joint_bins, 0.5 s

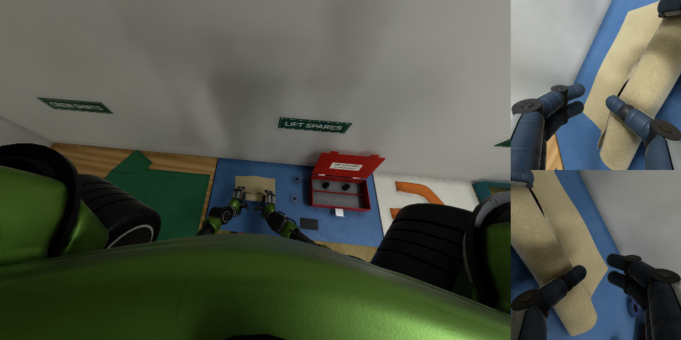R joints -54 -25 86 -12 -29 70, 338 -30 68, 89 16 -42, 45 -40 80, 24, tips 0 -20 144, 12 21 146, -12 21 146. L joints -22 -31 88 28 -30 4, 343 102 69, 88 -23 -42, -48 -35 -80, 24, tips 0 20 144, 12 -21 147, -12 -21 146. Torso joints 833. Base. Camera 87 6 1014, 39 4 -92, 10 -100 0

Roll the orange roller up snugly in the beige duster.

180 150 116 184 117 35 57 128 126 129 128 128 128 128 128 128 150 157 115 130 105 112 56 128 129 129 128 128 128 128 128 128 128 128 128 128
